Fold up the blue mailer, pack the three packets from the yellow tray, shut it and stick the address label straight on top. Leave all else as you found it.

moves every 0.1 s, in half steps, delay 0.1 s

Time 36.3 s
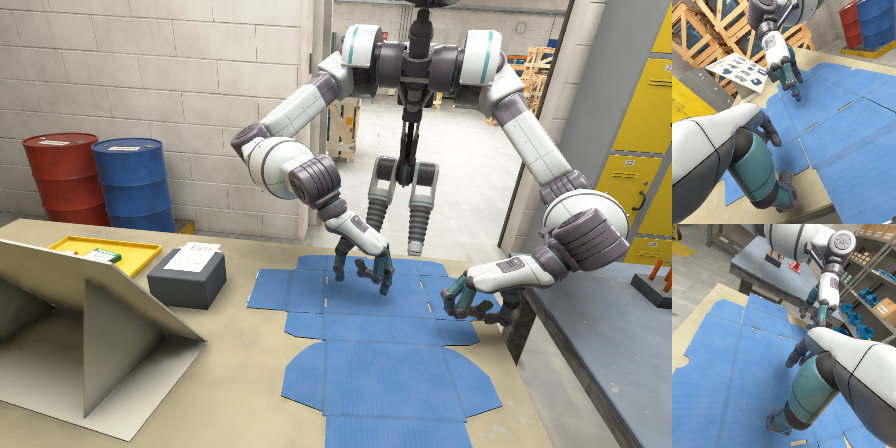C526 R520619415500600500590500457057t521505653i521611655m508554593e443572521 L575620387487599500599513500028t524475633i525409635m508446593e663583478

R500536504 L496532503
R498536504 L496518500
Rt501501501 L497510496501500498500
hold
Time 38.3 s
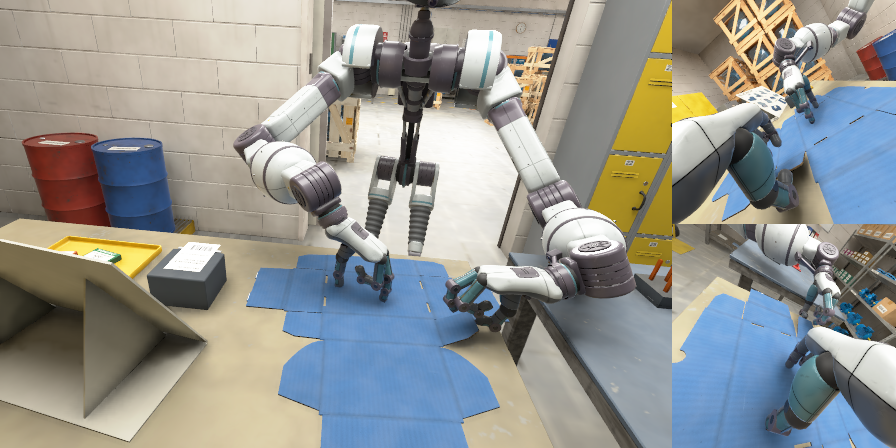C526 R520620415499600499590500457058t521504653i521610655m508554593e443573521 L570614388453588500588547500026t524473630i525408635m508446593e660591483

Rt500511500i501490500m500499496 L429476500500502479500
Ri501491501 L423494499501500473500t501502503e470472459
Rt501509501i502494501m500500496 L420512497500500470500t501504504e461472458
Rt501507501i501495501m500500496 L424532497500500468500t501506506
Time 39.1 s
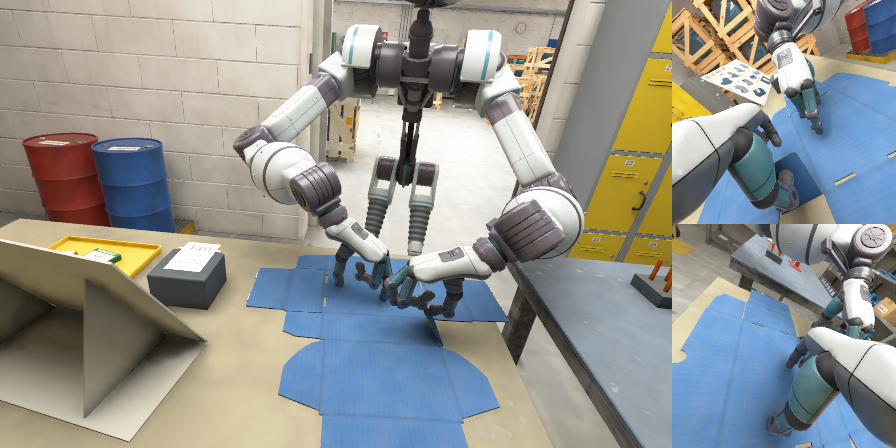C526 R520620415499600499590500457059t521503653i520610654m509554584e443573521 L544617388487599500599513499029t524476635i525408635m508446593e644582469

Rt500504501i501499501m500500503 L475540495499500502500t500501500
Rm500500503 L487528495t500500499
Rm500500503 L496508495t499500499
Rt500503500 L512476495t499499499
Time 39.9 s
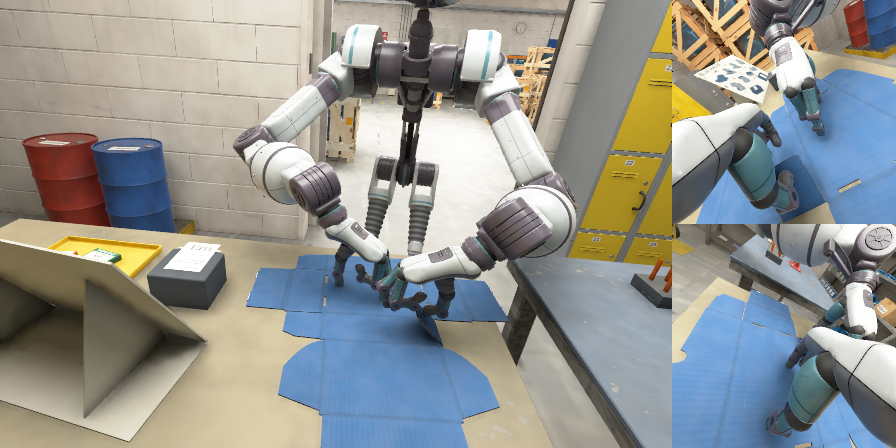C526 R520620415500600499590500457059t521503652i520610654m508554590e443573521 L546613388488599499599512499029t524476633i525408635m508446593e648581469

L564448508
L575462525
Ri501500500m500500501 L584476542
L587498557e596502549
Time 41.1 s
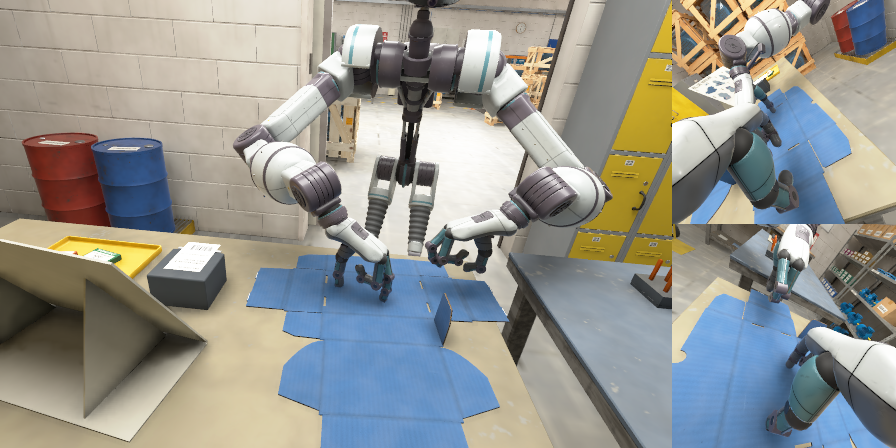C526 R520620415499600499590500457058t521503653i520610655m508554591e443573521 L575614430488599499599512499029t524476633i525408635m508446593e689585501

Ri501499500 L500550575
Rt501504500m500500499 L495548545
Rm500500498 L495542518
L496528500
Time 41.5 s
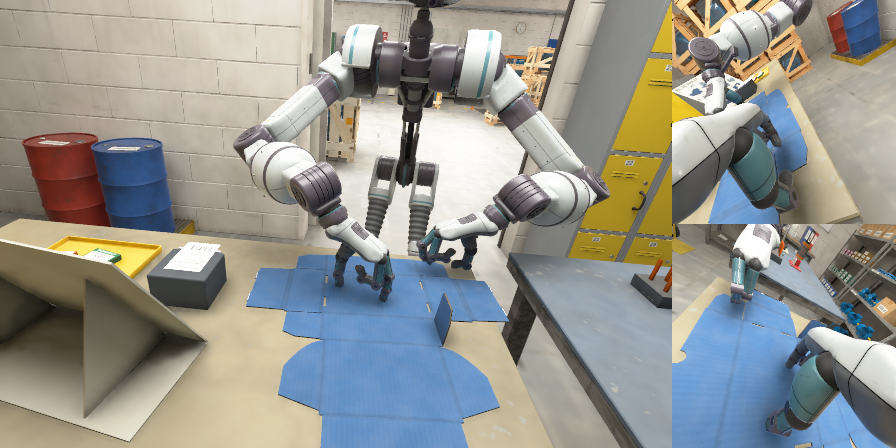C526 R520620415499600499590500457059t521503653i520610654m508554591e443573521 L575623444488599499599512499029t524476633i525408635m508446593e693588509

Rt501503501
Lt500500501
Rm500500501
hold
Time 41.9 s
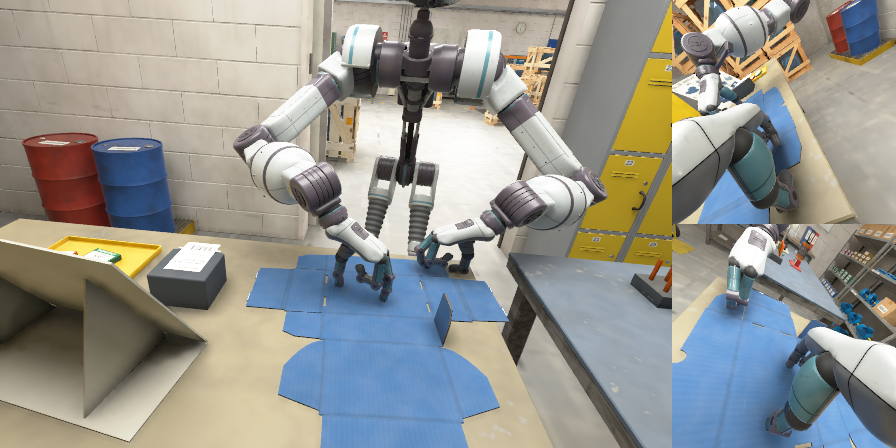C526 R520620415499600499590501457059t521503653i520610654m508554590e443573521 L574625444488599500599512499028t524475633i525408635m508446593e693588509

L491504495
Ri501500500 L487504495
L482504495
Ri501500501 L482504495
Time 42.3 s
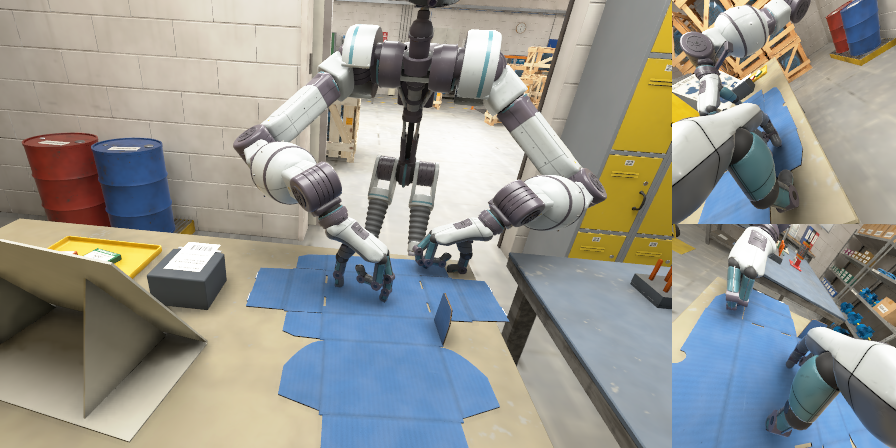C526 R520620415499600500590501457059t521503653i521610654m508554591e443573521 L573625444488599500599512499028t524476633i525408635m508446593e691589508

Rm500500501 L481504494
L480506496
L481508497t498497499
Rt501506500i501498500m500500499 L486508497501500503500t498495498
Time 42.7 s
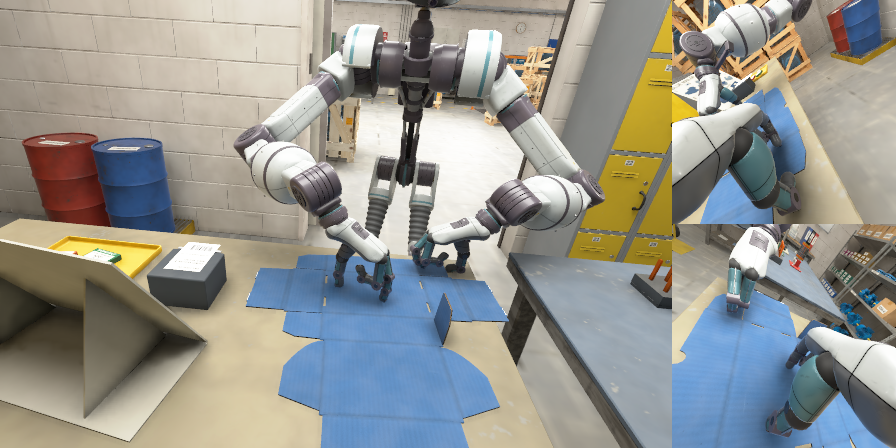C526 R520620415500600499590500457059t520502653i520609655m508554591e443573521 L571625443488599500599512500032t526479635i525408635m508446593e690590507

Rt502508500i502496500m500500496 L493500496502500517500t497495498
Rt502510500 L495494497501502530500t497494497
Rt502508501i501497501m500500496 L500488496501502539500t497494497
Rt502507501i501498501m500500496 L500484496501502539500t497494496
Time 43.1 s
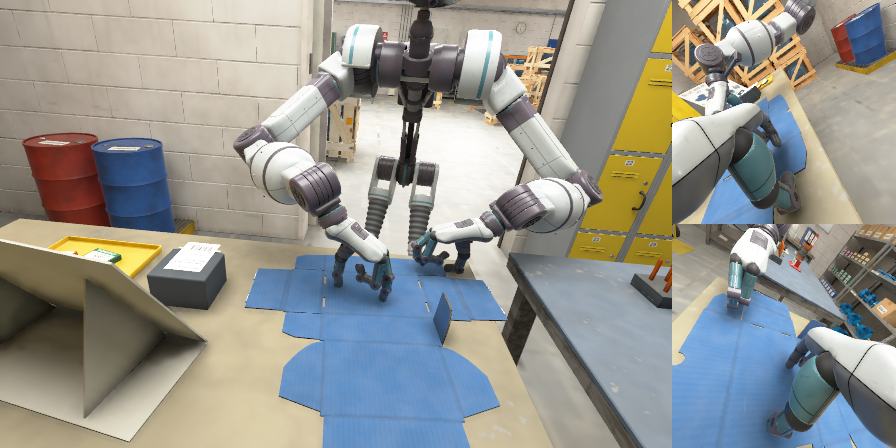C526 R520620415500600499590500457059t519502652i520609654m508554587e443573521 L571623444472596500596528499031t526478635i525408635m508446593e692591513

Rt502506501i501499501m500500498 L497478494503500536500t497494496
Rm500500501 L491470495501500530500t497495497
Rt502505501i501500500 L478462495501500519500t497496499
Rm500500503 L463458496500500504500
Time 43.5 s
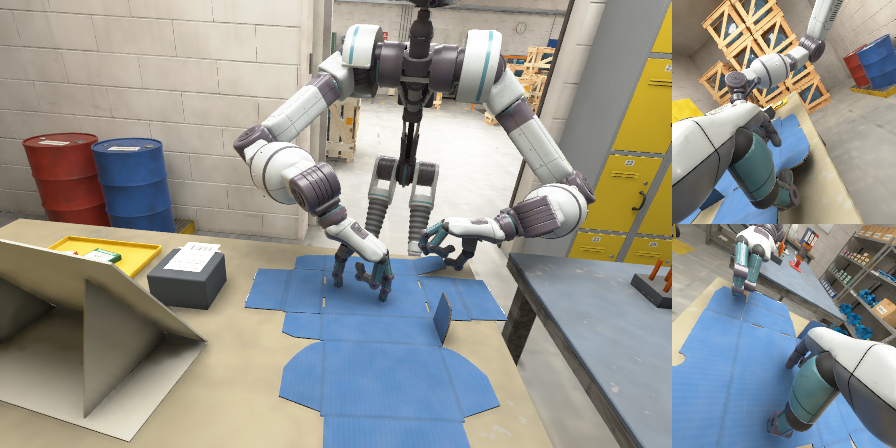C526 R520620415500600499590500457059t519502653i520609655m508554586e443573521 L569615444453588500588547499026t525473631i525408635m508446593e693594519

Ri501501500m500500503 L445462497500500491500t497498501
L433474497500500479500t497500501
Rt502504500m500500502 L426486498500500475500t499501501
L429500497500500470500t500501501
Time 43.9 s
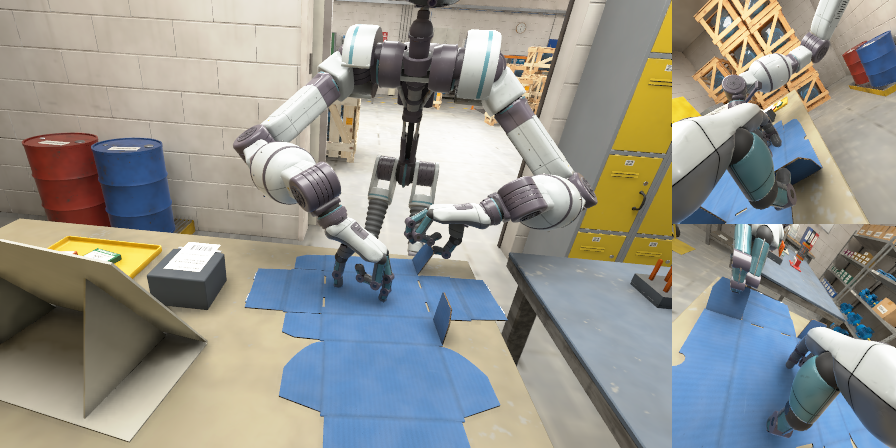C526 R520620415499600499590500457059t519503653i520610654m508554589e443573521 L557609444464593500593536499025t522472632i525408635m508446593e686593507

Rm500500501 L429520500500500468500t501502501
Rm500500501 L433534497498500467500t501502501
L441544499499500472500t501502501
L452546496499500481500t501501501
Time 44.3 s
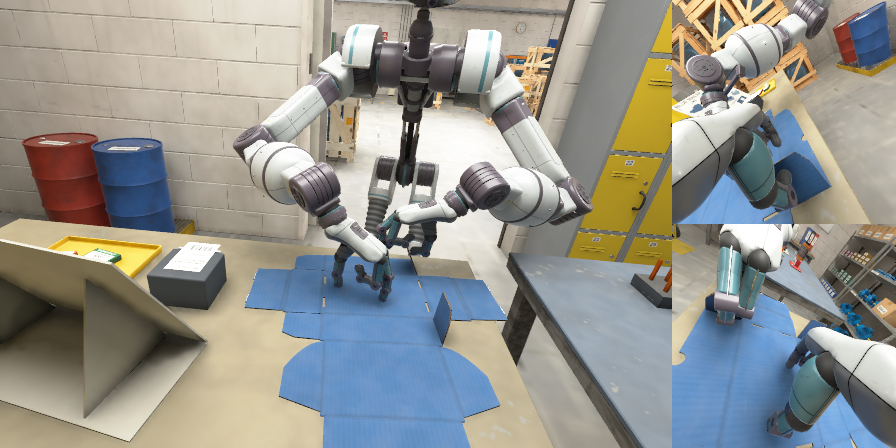C526 R520620415500600499590500457059t519503652i520610654m508554591e443573521 L545615444486599500599514499028t522475633i525408635m508446593e672593494

Rt502503501 L465546497t502501501
L477542496499500502500
L488526498
L497508496501500503500t501500500
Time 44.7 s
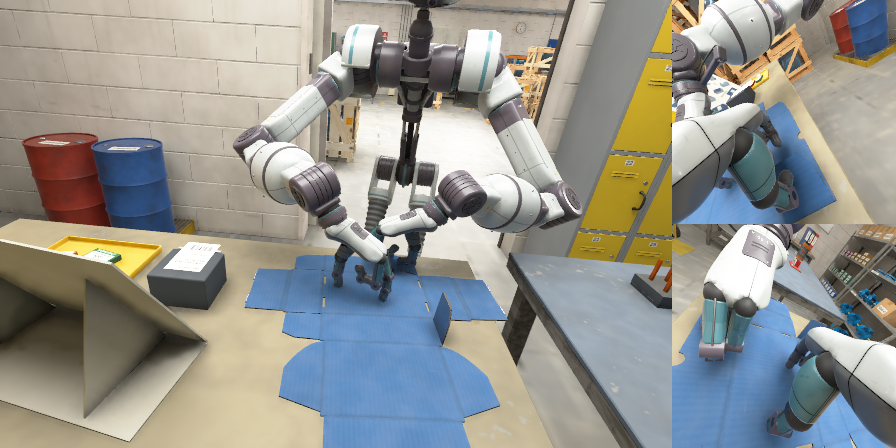C526 R520620415500600499590500457059t519502653i520609654m508554591e443573521 L540623444488599500599512499028t524475634i525408635m508446593e667596493

L512478495502496501500
L524454493500492500500
L536444493500488500500
L545446493502488501500
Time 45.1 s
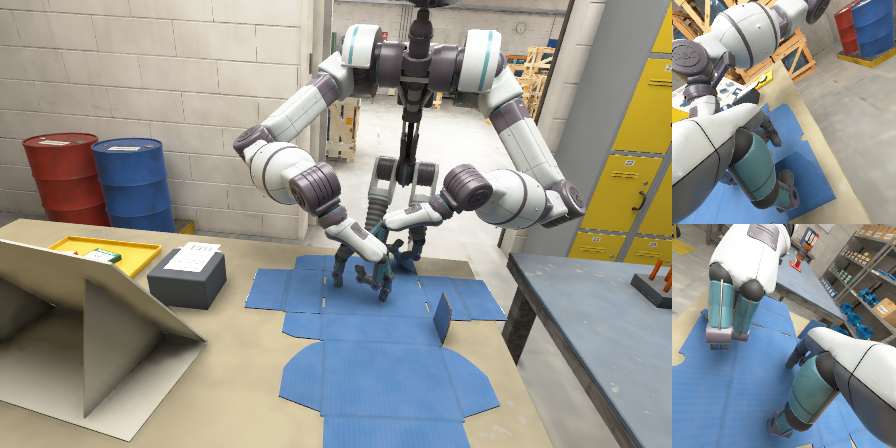C526 R520620415500600499590500457059t520502653i520609654m508554591e443573521 L544614443488599499599512504028t525475634i525408635m508446593e671593493

L552448488502490501500
L558450482500490500500
L568458464501490498500
L578472449503488499500
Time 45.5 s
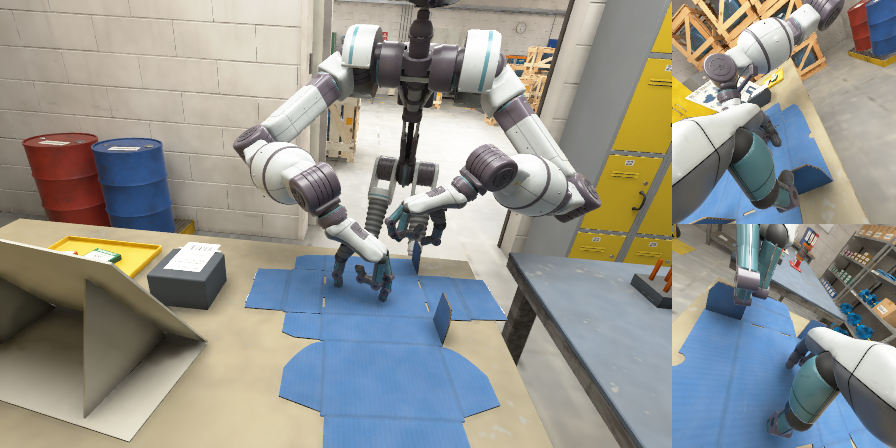C526 R520620415500600499590500457059t519502653i520609654m508554591e443573521 L557604441488599498599513511028t525475634i525408635m508446593e681587494

L584488435502488501500
L584506427502488501500
L575522422501490498500
L568538419501490498500
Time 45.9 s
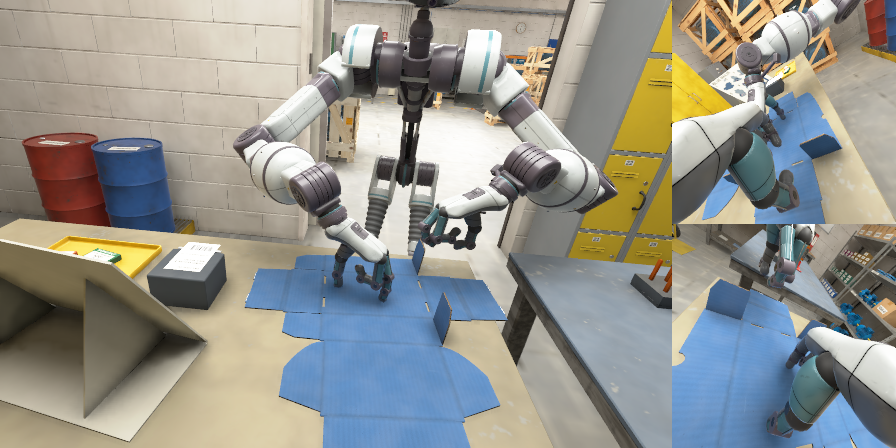C526 R520620415499600499590500457059t519502653i520609654m508554591e443573521 L574603427487599497597513519028t525475634i525408635m508446593e691581497

L562548417501488498500
L558554416500488500500
L555556416498488499500
L554558418498488499500
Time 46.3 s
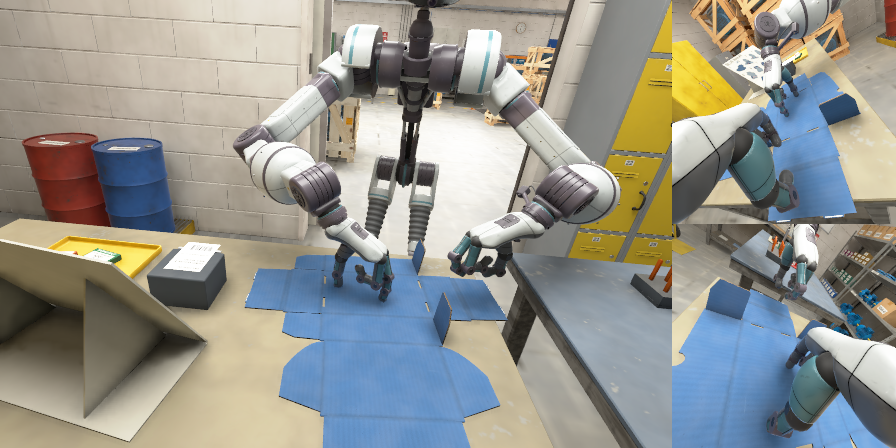C526 R520620415500600499590500457059t519502653i520609654m508554591e443573521 L587613411488599497595513527028t525475634i525408635m508446593e692581498

L548556426500490500500
L539552437500492500500
L520546461
L505540482
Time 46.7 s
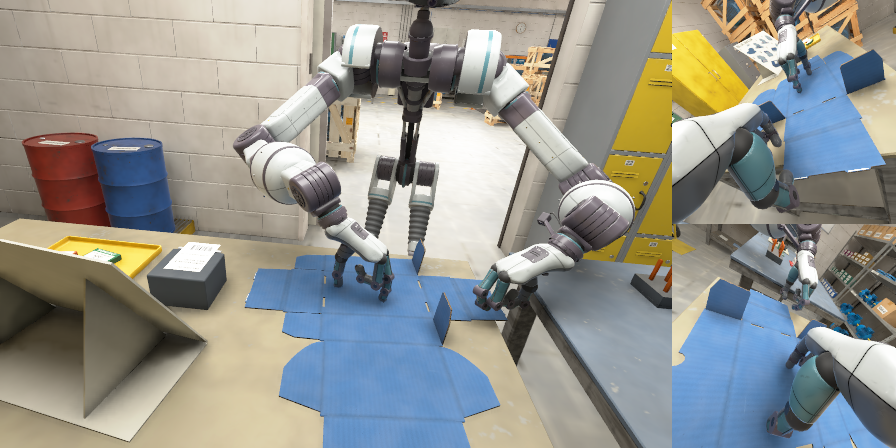C526 R520620415500600499590500457059t520502653i520609654m508554591e443573521 L595622399487599496594513532028t525475634i525408635m508446593e690582497

L497526494499498497500
L497512496
hold
hold
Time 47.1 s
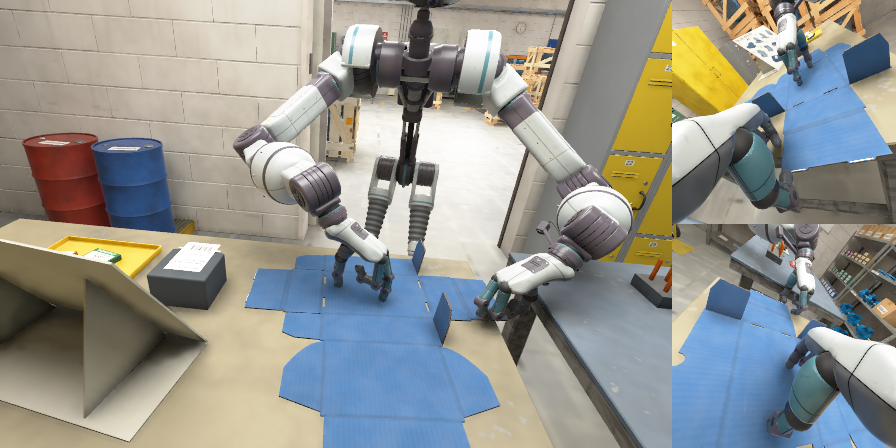C526 R520620415500600499590500457059t520502653i520609654m508554591e443573521 L595625399488599496594512533028t525475634i525408635m508446593e689583498

hold
L497506496
L497508494
L497508494
hold
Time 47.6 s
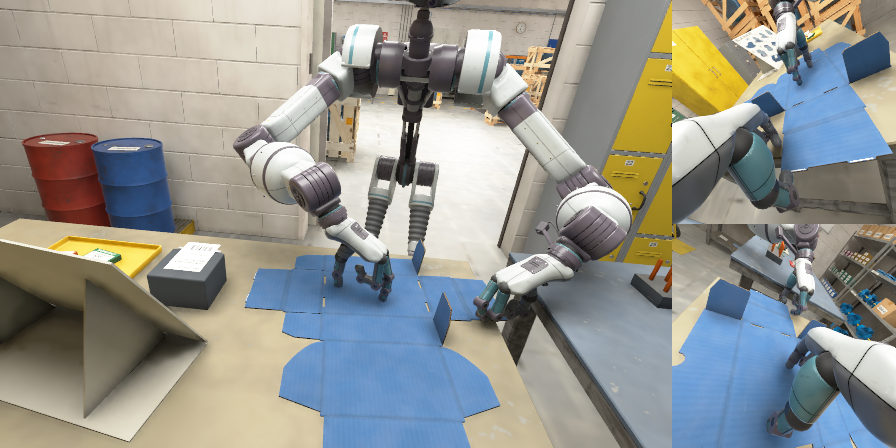C526 R520620415500600499590500457059t520502653i520609654m508554591e443573521 L595626399488599496594512533028t525476634i525408635m508446593e689583498

hold
L492504498t499500499
L485504498
L480504498
L479504500t501499500
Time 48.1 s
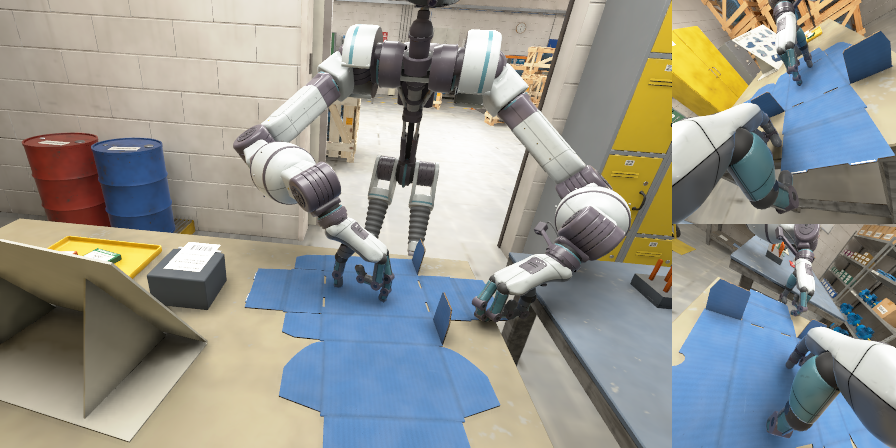C526 R520620415500600499590500457059t519502653i520609654m508554591e443573521 L594626399489599496594512533029t522476633i525408635m508446593e688584497

L476506503t503498500
L474506502
L476508503t505497498
L478508502500500504500t506495497
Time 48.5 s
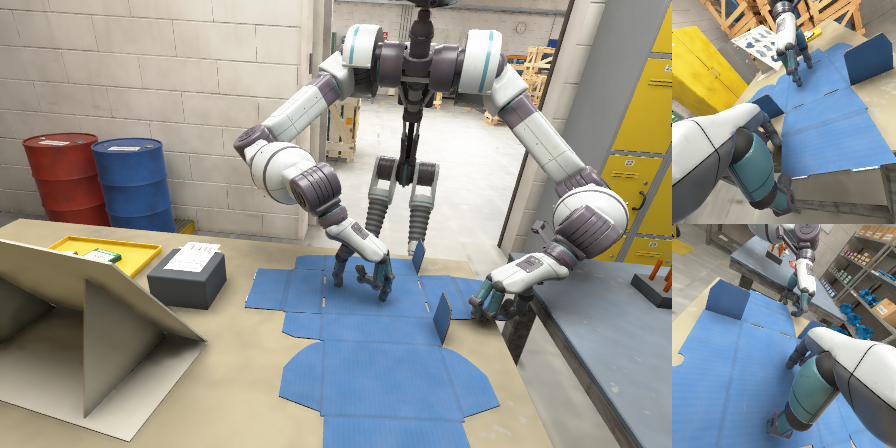C526 R520620415500600499590500457060t519501653i520607654m508554591e443573521 L592625399489599496594512533031t520479635i525409635m508446593e687584496

L486500501496498516500t507495497
L492492502491496529500t508494497
L496486503489496537500
L498482504488496539500t507495497
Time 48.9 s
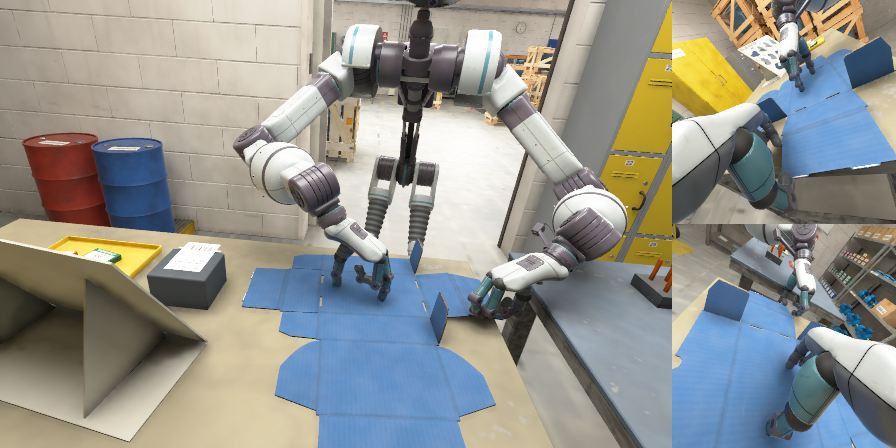C526 R520620415500600499590499457062t519499652i520607654m508554591e443573521 L591623399476597491591526532029t523476634i525409635m508446593e689588503

L496472503491498534500t506495497
L492462502494498524500
L484452500
L477446501500498500500
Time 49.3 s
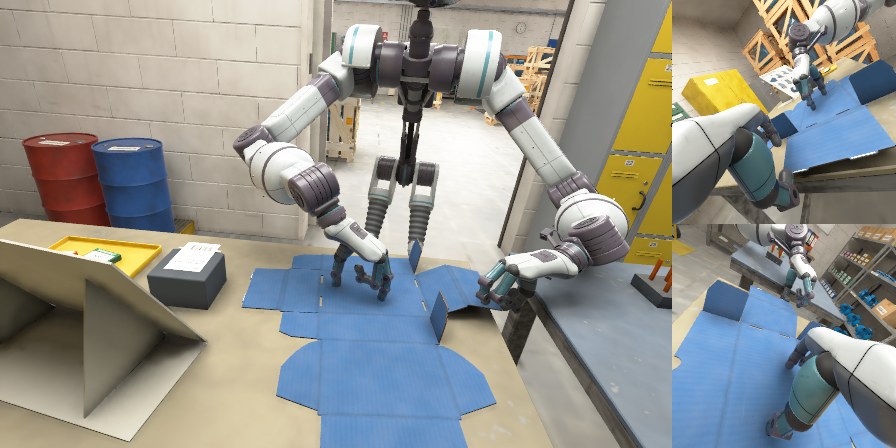C526 R520620415500600499591499457062t519499652i521607654m508554591e443573521 L590616399457589485584545530026t525473632i525409635m508446593e689591508

L466438500503498490500t504499499
L455438498506498485500t503500500
L441440499510500478500t503501501
L430444498511500472500t503502502
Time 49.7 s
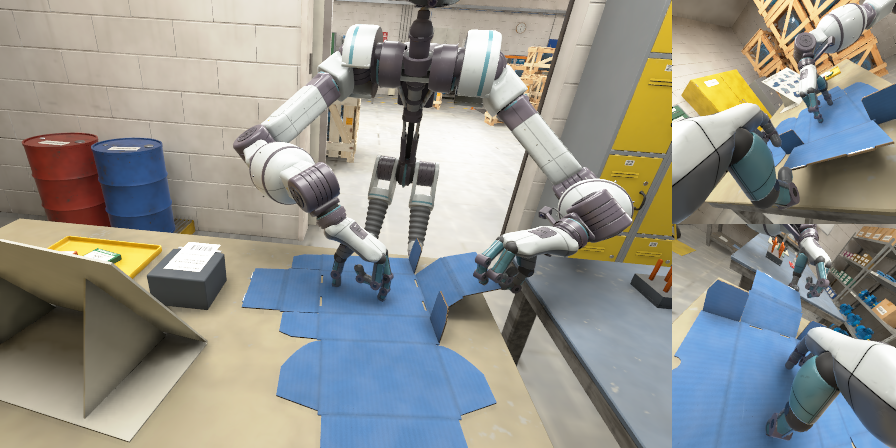C526 R520620415500600499591499457062t519499652i521607654m508554591e443573521 L584602399464592487587538531025t525472631i525409635m508446593e689584498

L419450498512498470500t503502502
L410458498511498472500t503502502
L404472500507498479500t503503503
L406480496504498484500t500502502
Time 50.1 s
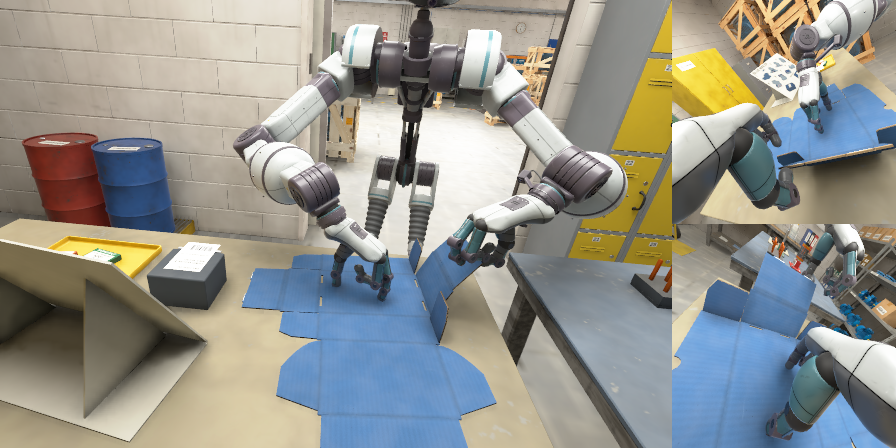C526 R520620415500600499590499457061t519499652i521607654m508554591e443573521 L569592400484598494593517533027t527474633i525409635m508446593e676578481

L408490497t499501501
L422496496t498500500
L486506497t498500500
L556508494t498500500
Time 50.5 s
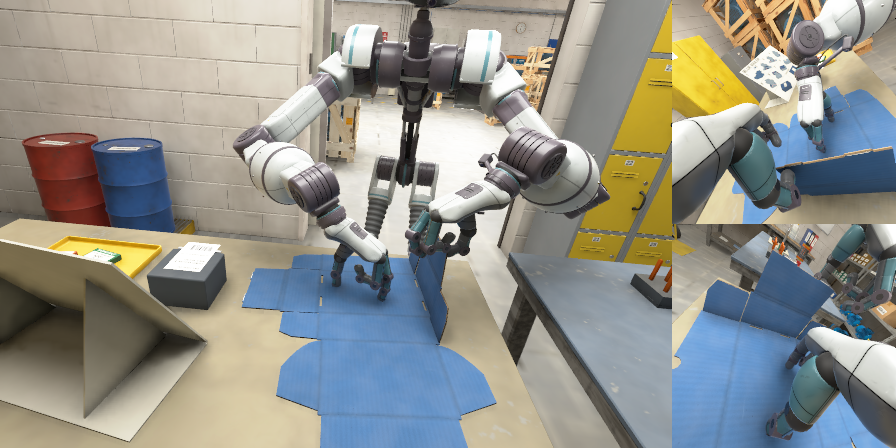C526 R520620415500600499591499458061t519499652i521608654m508554591e443573521 L552590400489599496593512534029t526476634i525409635m508445593e666578474

L593506492t498500499
L593496492
L572482494
L552472492
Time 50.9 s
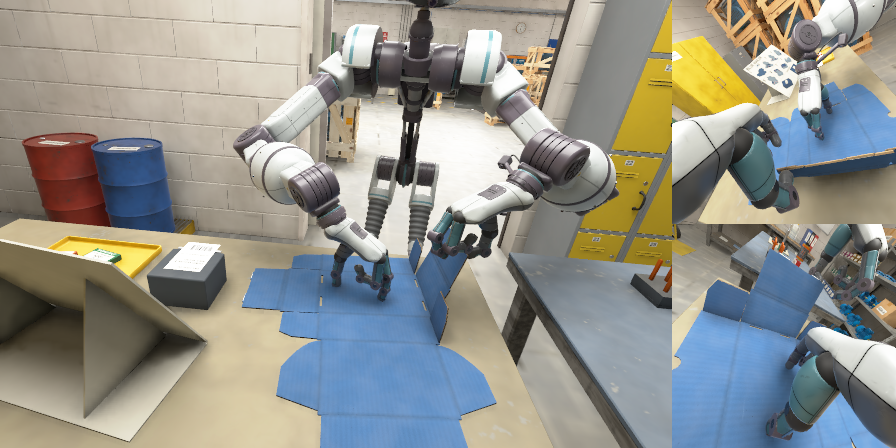C526 R520620415500600499591499457062t519499652i521607654m508554591e443573521 L570589400488599495593513534029t524476633i525409635m508445593e679575480

L528480495
hold
hold
hold
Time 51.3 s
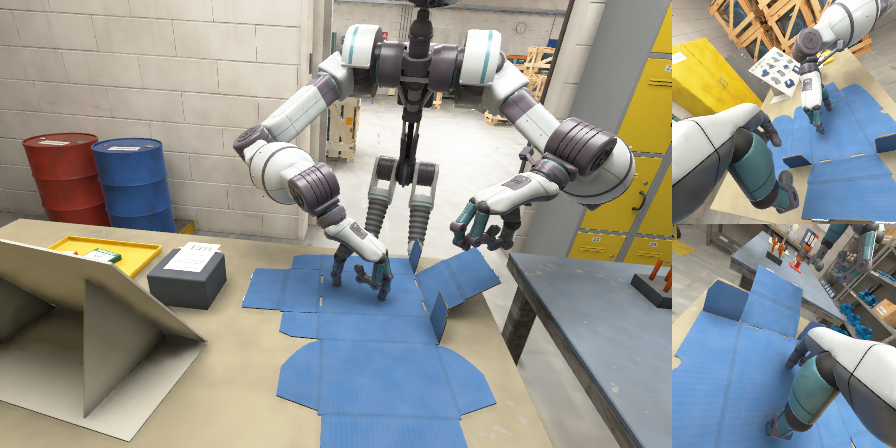C526 R520620415500600499591499457061t519499652i521607654m508554591e443573521 L575585400488599495593513534029t524476633i525409635m508445593e681573481

hold
hold
L499506493
hold
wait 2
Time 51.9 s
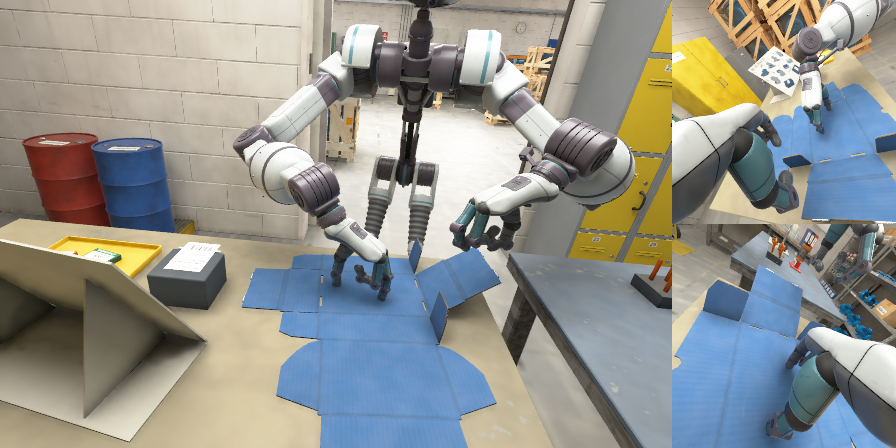C526 R520620415500600499591499457061t519499652i521607654m508554591e443573521 L575585399488599495593513534029t524476633i525408635m508445593e681573481

Lt500500502i500498503m500500501
Lt501505510i500491512m499499514
Lt502519518i501477518m498486539
Lt499530517i503471515m497450556
Lt500531508i505477506m498435545
Lt497519500m499448519
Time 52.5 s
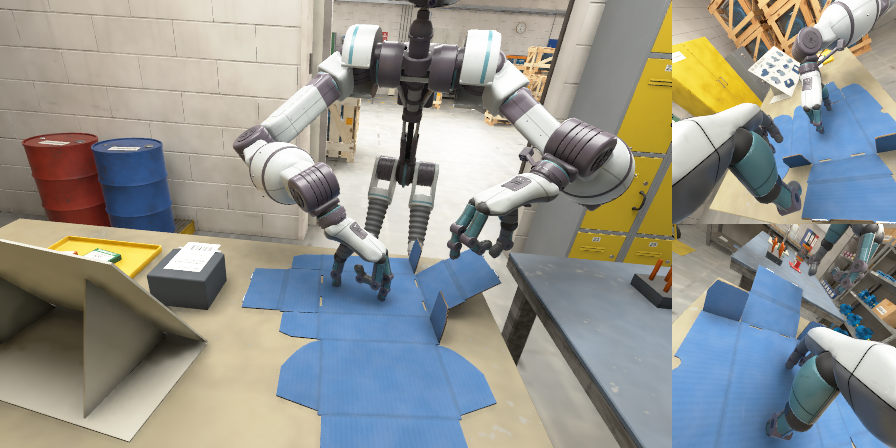C526 R520620415500600499591499457061t519499652i521607654m508554591e443573521 L575585399488599495593513534083t524500653i526378655m506416646e681573481

Li503495499m500473502
Lm500485499
Lt499501500
Lt499501500
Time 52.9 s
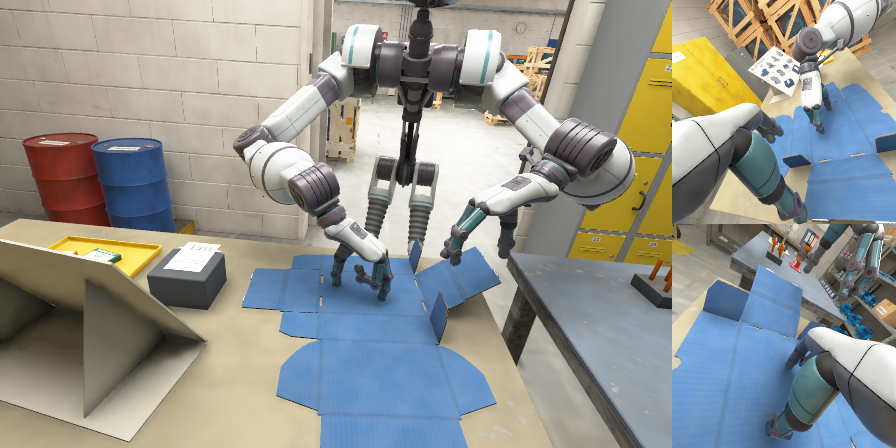C526 R520620415500600499591499457061t519499652i521607654m508554591e443573521 L575585399488599495593513534119t522513652i530371654m505373654e681573481

hold
hold
L496508491503504499500t500498501i500502501m500502500
L492510486503506499500t500495501i500505501
L488512484504506497500m500505500
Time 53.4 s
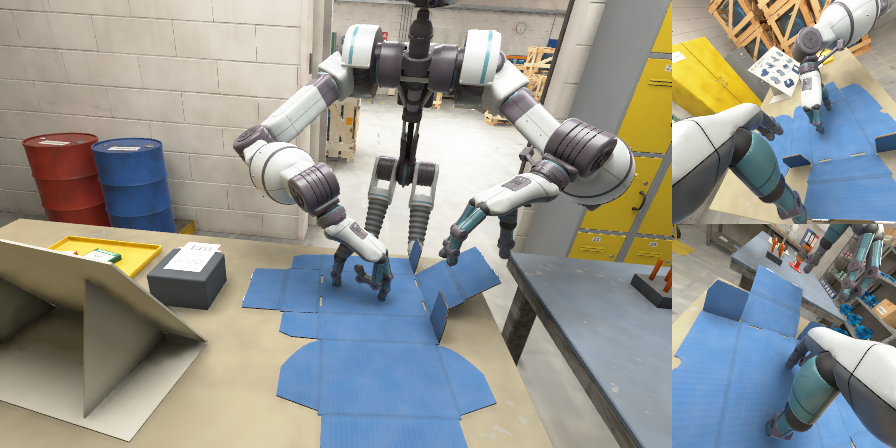C526 R520620415500600499591499457061t519499652i521607654m508554591e443573521 L574585399489599496594512533119t521513652i530371654m505371654e680573480

L487512486504506497500t500492502m500501500
L490512485504506497500t500498501i500495499m500501500
L490512485503506499500t500497500i500497498m500504500
L488512484503506499500i500497498m500505500
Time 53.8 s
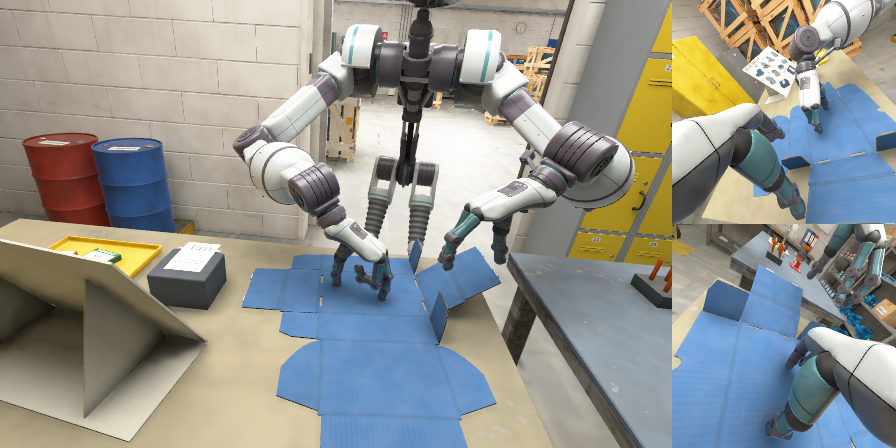C526 R520620415500600499591499457061t519499652i521607654m508554591e443573521 L572587397490599499595510529110t521507654i530379656m505373654e676573477

L487512486504504497500t500499499i500500498m500505500
L487512486504504497500t500497500i500501498m500505500
L490512485504506497500t500496501i500497499m500502500
L490512485503506499500t500484501i500503501m500506500
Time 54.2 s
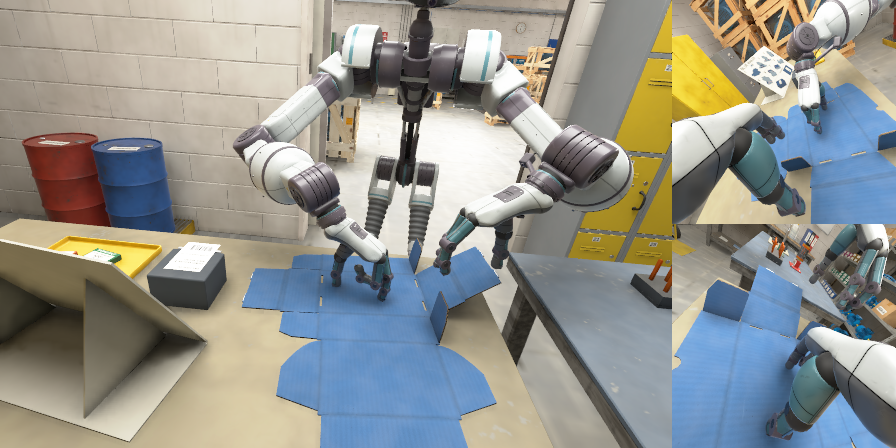C526 R520620415500600499591499457061t519499652i521607654m508554591e443573521 L570589395491600501596508526103t522504653i530381655m505380654e672573474

L488512484503506499500t500498499i500502499m500503500
L487514486504506497500t500499499i500507499m500505500
L488512484502506496500t500501499i500506499m500505500
L487512486501506498500t500496500i500504500m500505500
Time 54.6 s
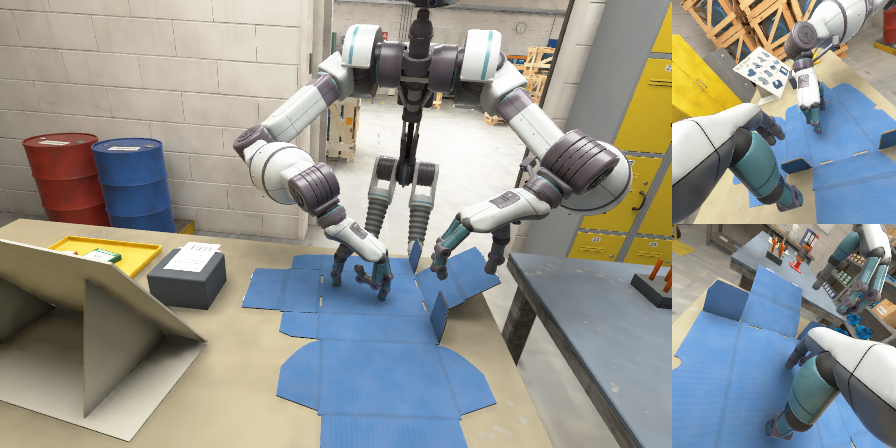C526 R520620415500600499591499457062t519499652i521607654m508554591e443573521 L568590393492600504597507521093t521498653i530385655m506385654e668572472

L490512485503506499500t500495500i500505500m500505500
L490512485504506497500t500495500i500504500m500505500
L490512485504506497500t500495500i500504500m500505500
L487512486504506497500t500495500i500505500m500505500
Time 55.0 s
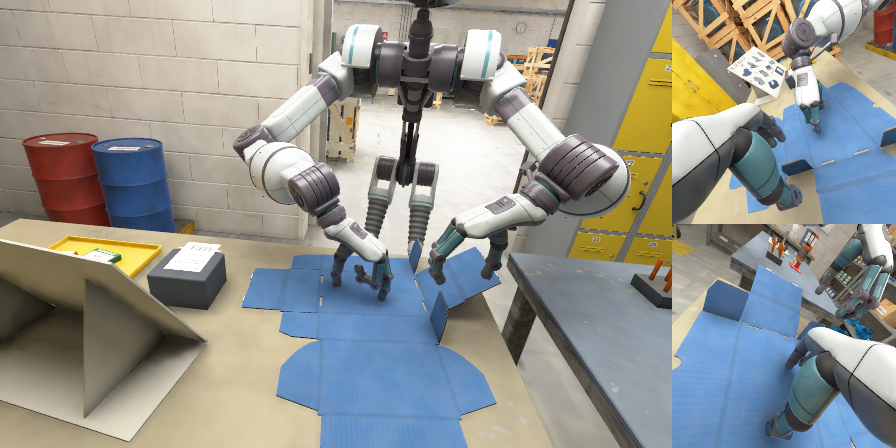C526 R520620415500600499591499457062t519499652i521607654m508554591e443573521 L566592391494600506598505517081t522492653i530391655m506392654e664571469

L487514486504506497500t500496500m500505500
L487512486503506499500t500496500i500505500m500505500
L489512487503506499500t500496500i500505500m500505500
L490512485503504499500t500496500i500505500m500504500
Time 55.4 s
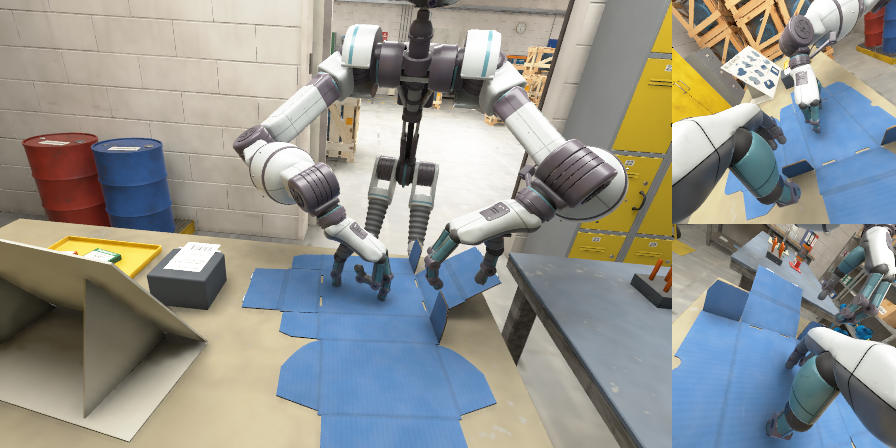C526 R520620415500600499591499457061t519499652i521607654m508554591e443573521 L564593390495600508599504513070t522487653i530396655m506398654e659571467

L490512485504504497500t500496500i500505500m500504500
L488512484504506497500t500496500i500505500m500504500
L487512486504506497500t500496500i500505500m500505500
L487514486504506497500t500496500i500504500
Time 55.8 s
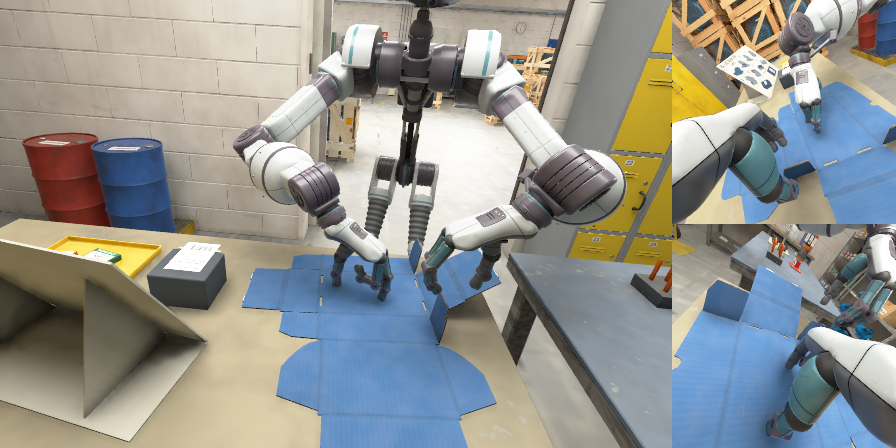C526 R520620415500600499591499457061t519499652i521607654m508554591e443573521 L562595388496599510600503509059t522482653i529403655m506403654e655570464

L489512487501506498500t500496500i500505500m500504500
L490512485501506498500t500496500m500504500
L489514487504506497500t500496500i500505500m500504500
L488514484504506497500t500496500i500504500m500504500
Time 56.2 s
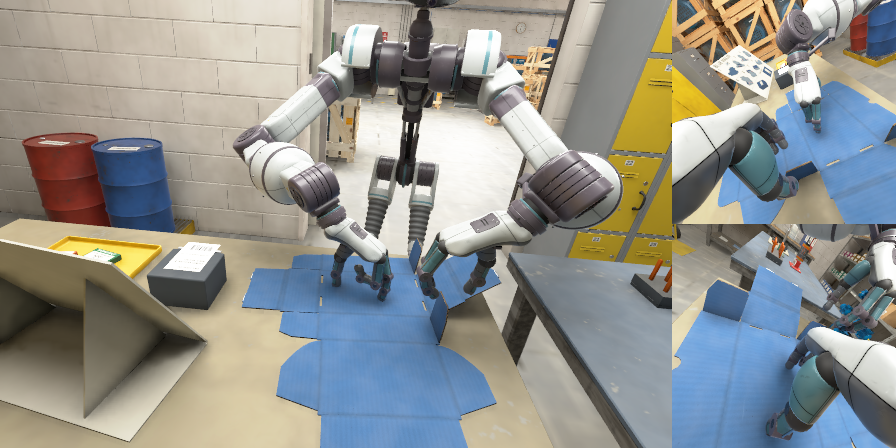C526 R520620415500600499591499457061t519499652i521607654m508554591e443573521 L560597386498599512600501505049t522478653i529408655m506408654e650568462

L489516487503504499500t500496500i500505500m500504500
L492522489501504498500t500496500m500504500
L496530491t500496500i500504500m500505500
L498534492t500496500i500504500m500504500
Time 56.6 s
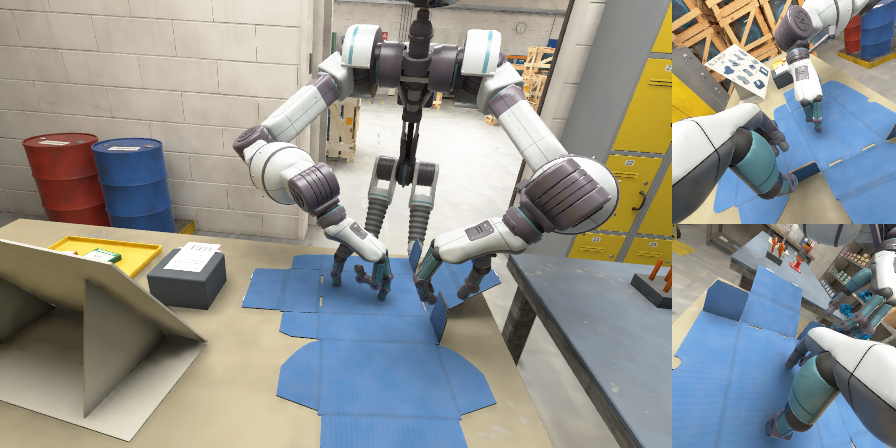C526 R520620415500600499591499457061t519499652i521607654m508554591e443573521 L558600384500599513600500502040t522473653i529413655m506413654e647568461

R499532502t502510501i501499500m500500501 L498538495t500496500i500505500m500505500
R499510502t502514501i501494500m500500499 L498540495502500501500t500496500
R499482502t503520501i502488500m500500497 L498540495t500496500i500504500m500504500
R497458501t503528499i503478499m500500496e486480497 L499538497t499495500i500504500m500504500
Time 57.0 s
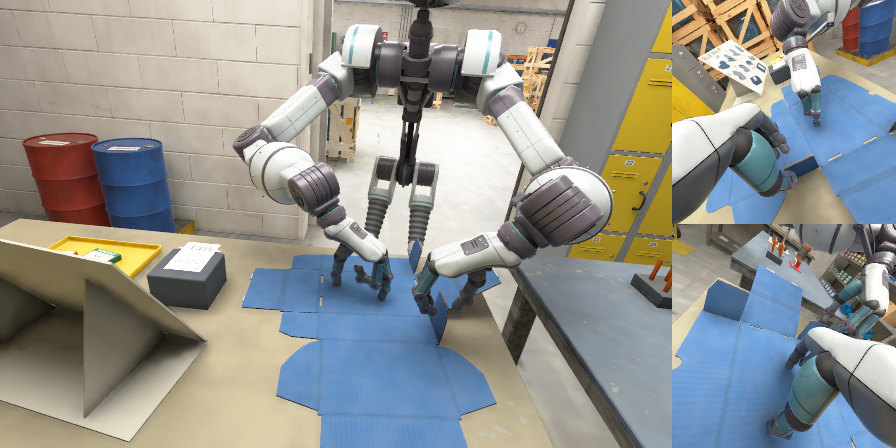C526 R520620415500600500591500457054t520506653i521605654m508554591e443573521 L558607384499599514600500501030t522469653i529419655m506419654e646571462

R487442502t502527497i502476497m500500496e480472498 L499532502t499495500i501505500m500505500
R475450509499500497500t500493499i499508499m500500505e477478508 L500522504t500495500i501506500m500505500
R461462508498500495500t499485500i498515498m500500506e475484516 Lt500495500i500506500m500505500
R447476509498500495500t499486498i498516500 Lt500495500i500506500m500505500
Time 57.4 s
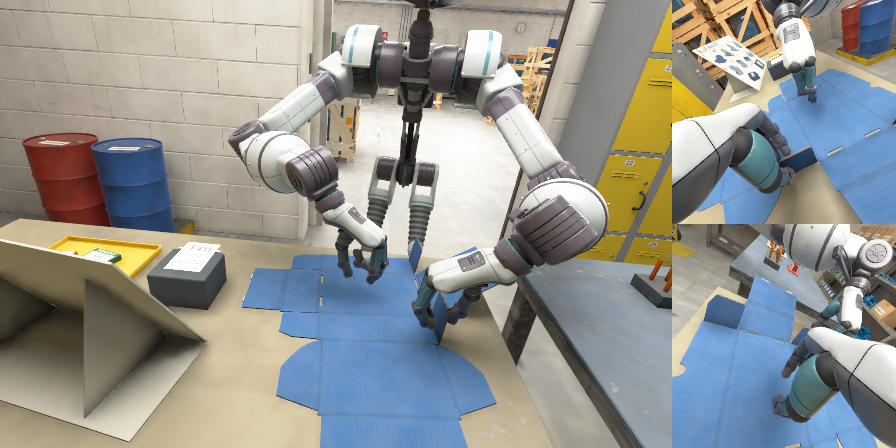C526 R516610416500600499590499457029t522524652i522592653m508554590e438568522 L558612384499599514600501501018t521463653i530425655m506425654e646572463

R440482510498500495500t500500501i500499500m500501500 L496504498500502500500t500495500i500506500m500505500
R434484512498500495500t500497500i500500497m500501500 L486502497500508500500t500495500i500506500m500505500
R434484512498500495500t500500496i501497492m500500501 L473500494500516500500t500495500i500506500m500505500
R432484511498502495500t501501492i501499492m500500501 L464500494501520498500t500495500m500505500
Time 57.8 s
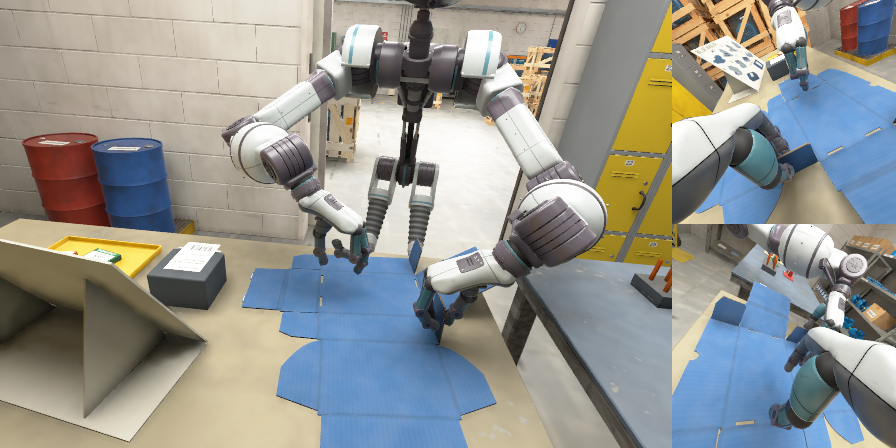C526 R504605418504600497590495457041t522515652i522598651m508555592e432566529 L556612383500599514600501498006t522457653i530432655m506431655e642571461

R432486511498502495500i501498492 L463500493499520497500t500494500m500504500
R432486511498500495500t501503492i501497492 L462502495498520499500t501489496i499509496m500503498
R436486513498500495500t501505490i501496492 L463500496500520500500t502478491i499517492m500505496
R437484511498502495500t501505491i501496495e476486528 L463502496500520500500t504469486i499523489m501508495
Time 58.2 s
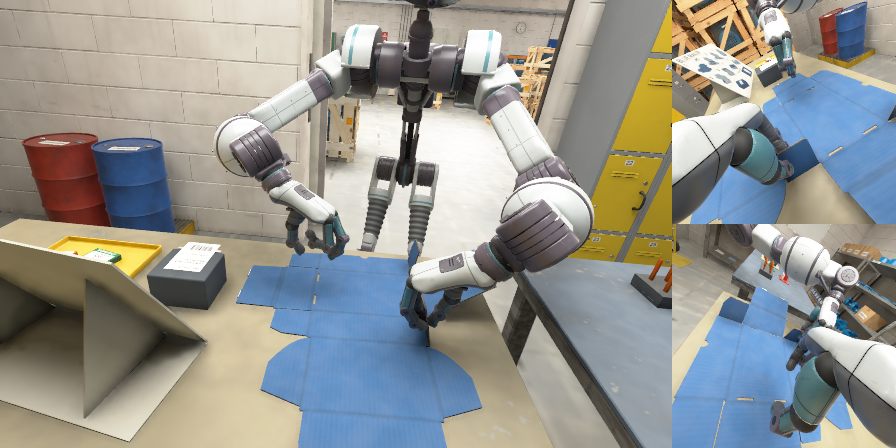C526 R490601420508600496590490457035t523519642i524594639m508555593e426565535 L548612382502599514599500483000t522454653i530435655m506435654e631567457

R441488508t500505494i500499499 L465500497500520500500m501507496
R460492506499500497500t500504501i501496499m500500498 L478502499i499522490
Rt500500499i500500499m500499500 Lt504470487
Rt500499501i500500499
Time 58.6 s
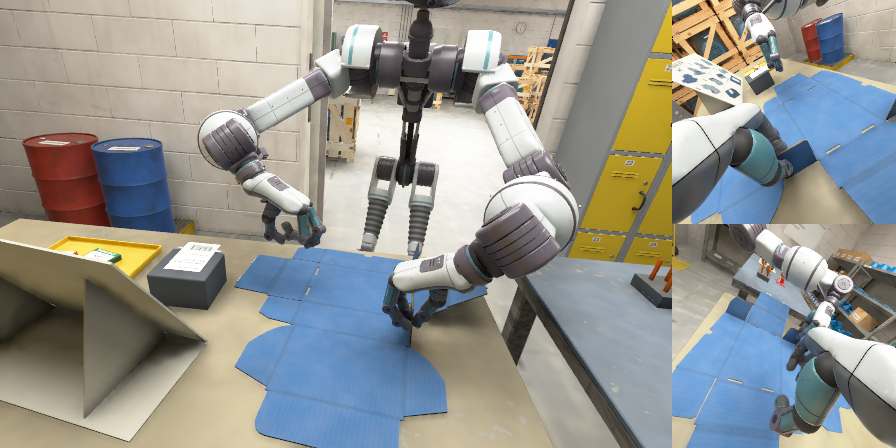C526 R480599421511599495589487456027t523525636i525590636m508555592e423563539 L543612381503599514596500473000t521453653i529435654m506436653e624564455

Rt501500497m500500501
hold
hold
hold
